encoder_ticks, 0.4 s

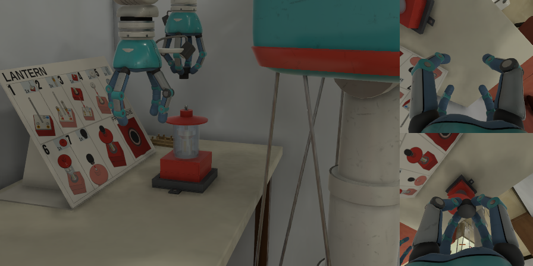R joints 80 29 -75 88 84 -86 -129, 458 -57 252, 1 0 -100, -92 -39 -1, 28, tips 0 -20 123, 21 0 122, 0 21 122, -20 0 123. L joints 79 59 -95 128 -103 68 -81, 330 208 203, 0 0 -100, -98 -20 0, 76, tips 0 45 123, 45 0 123, 0 -45 123, -45 0 123. Torso joints 590. Base. Camera -231 739 357, 61 -76 -24, -78 -63 0
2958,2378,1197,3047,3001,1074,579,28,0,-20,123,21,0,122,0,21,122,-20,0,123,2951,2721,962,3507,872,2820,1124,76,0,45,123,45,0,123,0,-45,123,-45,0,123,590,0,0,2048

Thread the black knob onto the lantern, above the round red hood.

2939,2366,1164,3159,2972,1098,372,13,0,-7,116,2,0,113,0,3,114,0,0,113,2951,2720,962,3507,871,2820,1124,77,0,45,123,45,0,123,0,-45,123,-45,0,123,590,0,0,2048
